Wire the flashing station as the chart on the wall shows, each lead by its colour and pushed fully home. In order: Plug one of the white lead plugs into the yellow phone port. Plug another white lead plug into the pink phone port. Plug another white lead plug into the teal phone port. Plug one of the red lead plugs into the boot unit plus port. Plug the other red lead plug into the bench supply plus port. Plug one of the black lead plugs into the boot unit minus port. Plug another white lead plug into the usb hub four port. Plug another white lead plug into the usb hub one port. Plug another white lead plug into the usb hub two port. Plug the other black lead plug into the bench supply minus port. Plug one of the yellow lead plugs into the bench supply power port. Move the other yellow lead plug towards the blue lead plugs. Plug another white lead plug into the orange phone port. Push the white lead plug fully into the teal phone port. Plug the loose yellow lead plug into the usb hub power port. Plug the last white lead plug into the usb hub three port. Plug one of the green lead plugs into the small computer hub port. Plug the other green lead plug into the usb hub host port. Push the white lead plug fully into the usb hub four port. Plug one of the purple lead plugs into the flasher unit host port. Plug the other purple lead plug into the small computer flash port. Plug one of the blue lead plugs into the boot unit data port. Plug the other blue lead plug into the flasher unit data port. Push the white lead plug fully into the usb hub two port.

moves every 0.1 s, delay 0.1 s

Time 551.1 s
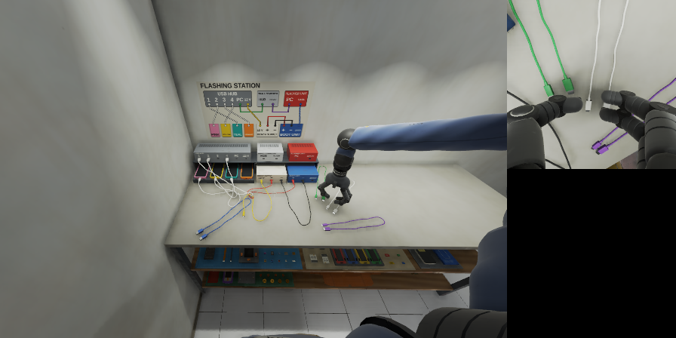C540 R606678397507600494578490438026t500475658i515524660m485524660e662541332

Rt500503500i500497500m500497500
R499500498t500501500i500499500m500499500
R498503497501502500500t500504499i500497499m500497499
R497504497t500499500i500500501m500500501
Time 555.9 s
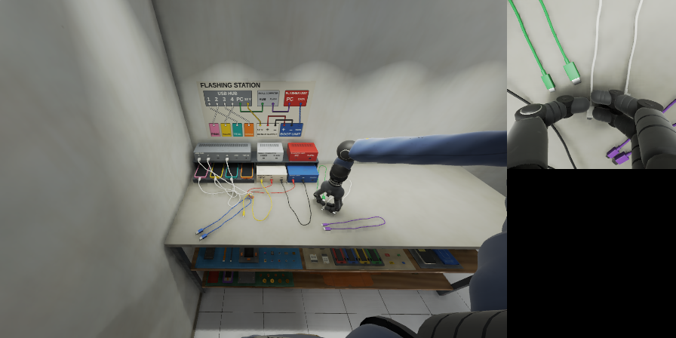C540 R598688393501600500573500432002t500486659i515508659m485512660e666550328

R499499499t500493500i500511501m500507500
Rm500507501
hold
hold
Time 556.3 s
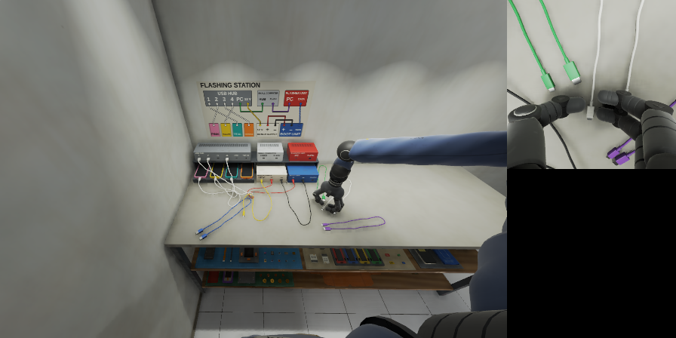C540 R598688393500600500573500432017t500479659i515519660m485519660e666550328

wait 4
R499499499
R499500499
hold
R499498499
hold
hold
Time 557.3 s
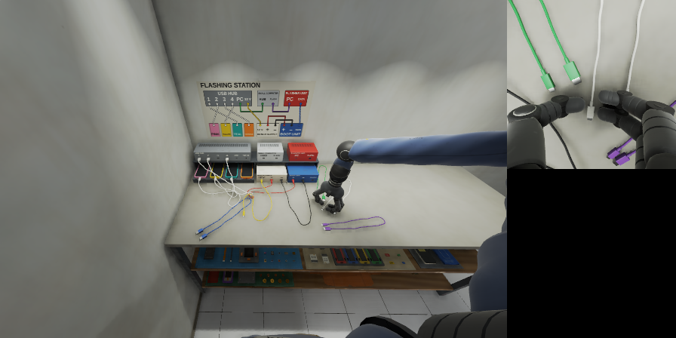C540 R598688393501600500573500432019t500478659i515520660m485520660e666550328

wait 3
R500499499
hold
R501499499500499500500
Rt500507500i500496500m500495500
hold
